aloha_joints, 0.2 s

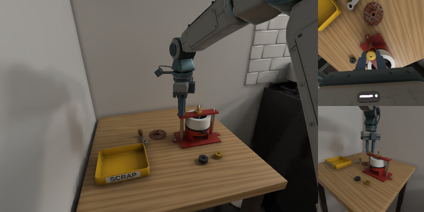R joints 26 37 35 84 -22 66 -50, 626 -38 134, 0 0 -100, 88 -47 0, 25. Torso joints 453. Camera 93 159 407, 90 -18 -41, -22 -98 -4
[0.461, 0.647, 0.608, 1.466, -0.388, 1.154, -0.871, 0.23, 0.453]

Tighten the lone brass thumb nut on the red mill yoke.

[0.396, 0.618, 0.498, 1.468, -0.310, 1.137, -0.394, 0.16, 0.453]
